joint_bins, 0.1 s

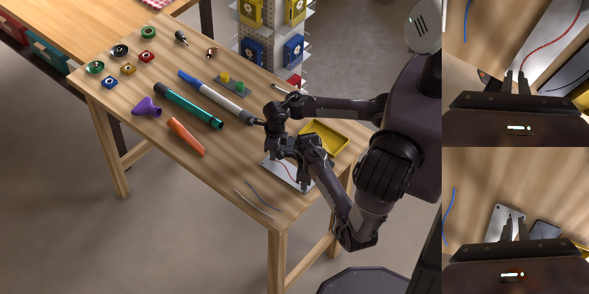R joints 19 1 -13 65 -36 -80 32, 513 -117 877, 1 1 -100, 28 -96 0, 12. L joints 4 -3 -43 80 -6 -85 66, 363 -53 877, 0 0 -100, 28 -96 0, 12. Torso joints 933. Base. Camera -67 1042 2487, 36 -53 -77, -86 -51 -5

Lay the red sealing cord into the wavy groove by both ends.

128 128 127 128 128 127 128 27 128 128 128 129 128 127 128 27 128 128 128 128
